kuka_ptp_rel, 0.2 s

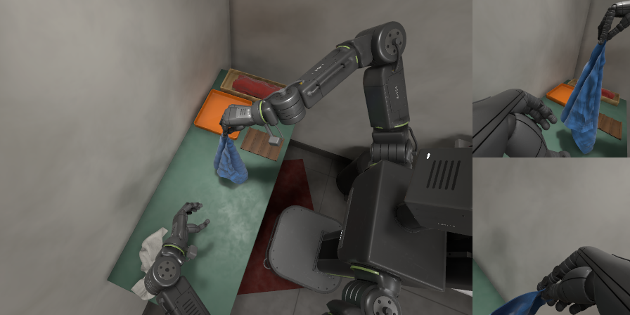R joints 143 35 -121 111 78 -49 70, 533 -86 1186, 33 9 -94, 91 24 34, 0, tips 13 40 104, 22 44 106, 2 38 105, -11 38 102, -24 40 91. L joints 97 54 -95 83 147 -60 -7, 524 142 1076, -44 -60 -67, -79 61 -2, 38, tips 13 -14 104, 18 -64 105, 3 -64 105, -11 -65 102, -23 -66 91. Torso joints 676. Base. Camera 383 213 1783, 15 -36 -92, -93 -36 -1

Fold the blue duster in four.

R: PTP_REL {A1 0.05, A2 0.00, A3 0.02, A4 -0.08, A5 0.14, A6 -0.01, A7 -0.14}
L: PTP_REL {A1 -5.06, A2 3.13, A3 3.03, A4 3.07, A5 2.25, A6 5.33, A7 1.10}
L: GRIP(38.0)
